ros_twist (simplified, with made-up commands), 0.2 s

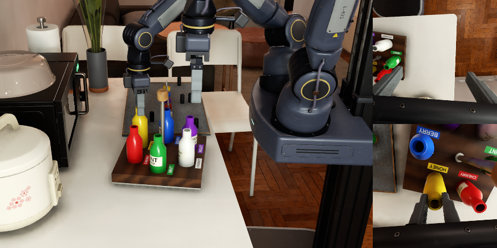R 517 50 897, 0 0 -100, -27 96 0, 23. L 349 383 1109, 0 0 -100, 0 100 0, 110. Base. Camera 348 1308 1474, 2 -90 -44, -100 -3 2

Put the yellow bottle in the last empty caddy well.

right_twist: {linear: {x: 0.001, y: 0.000, z: -0.059}, angular: {x: 0.00, y: 0.00, z: 0.00}}
right_gripper: {position: 0.017}
left_twist: {linear: {x: 0.000, y: 0.000, z: 0.000}, angular: {x: 0.00, y: 0.00, z: 0.00}}
left_gripper: {position: 0.110}
cmd_vel: {linear: {x: 0.000, y: 0.000}, angular: {z: 0.00}}
